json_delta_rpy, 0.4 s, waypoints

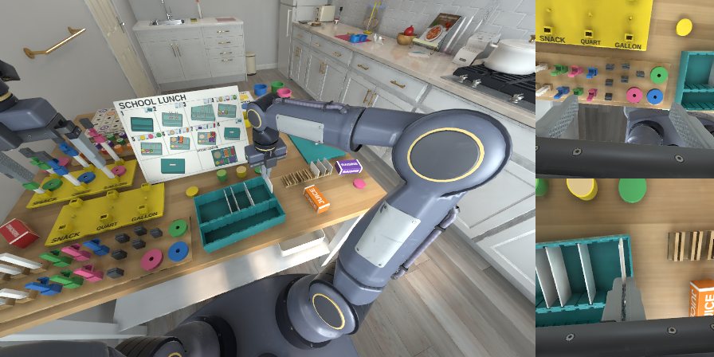R 423 -144 114, 6 -1 -100, 8 -100 1, 2. L 401 273 297, 0 0 -100, 0 -100 0, 110. Base. Head -19 49. Camera 46 -25 543, 62 -21 -75, -32 -95 0

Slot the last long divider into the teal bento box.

{"right": {"position": {"x": -7.6, "y": 38.7, "z": -11.4}, "rotation": {"roll": 0.5, "pitch": -0.4, "yaw": 0.2}, "grip": 0.00}, "left": {"position": {"x": 0.1, "y": 0.5, "z": -0.3}, "rotation": {"roll": 0.0, "pitch": -0.1, "yaw": 0.0}}, "base": {"forward": 0.6, "left": -0.4, "turn_left": 0.0}}
